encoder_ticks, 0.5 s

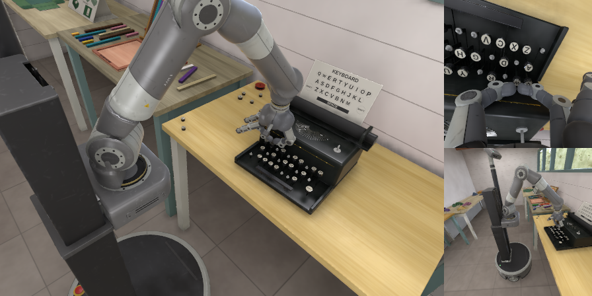R joints 40 26 27 114 -16 41 -128, 571 -117 90, 17 10 -98, -27 96 5, 1, tips 0 -16 158, 30 124 158, 0 9 161, -30 124 157. Torso joints 683. Base. Camera -136 -575 784, 52 53 -67, 74 -67 5
2505,2348,2356,3342,1861,2510,597,1,0,-16,158,30,124,158,0,9,161,-30,124,157,683,0,0,2048

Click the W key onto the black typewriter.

2538,2341,2378,3372,1909,2443,593,0,0,-12,157,30,122,159,0,5,159,-30,123,158,683,0,0,2048
